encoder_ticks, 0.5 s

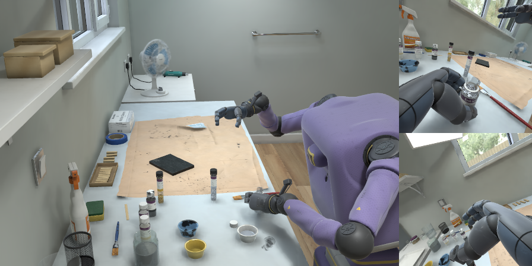R joints 54 47 -24 133 45 -60 101, 546 -154 294, 32 88 -36, 95 -31 11, 61, tips 17 1 106, 26 78 107, 7 78 107. L joints 71 51 -87 125 29 -23 100, 452 36 61, -19 -79 -58, -96 26 -5, 27, tips 17 -17 106, 26 -59 106, 7 -60 106. Torso joints 214. Camera 723 1364 828, -4 -93 -35, -100 5 -1
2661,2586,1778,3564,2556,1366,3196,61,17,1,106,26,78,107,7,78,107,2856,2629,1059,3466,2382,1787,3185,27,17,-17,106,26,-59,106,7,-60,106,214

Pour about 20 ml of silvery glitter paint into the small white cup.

2494,2568,1690,3559,2517,1546,3097,61,17,1,105,26,78,107,7,78,107,2830,2623,1063,3450,2362,1800,3184,12,18,-33,102,26,-48,102,7,-53,104,215
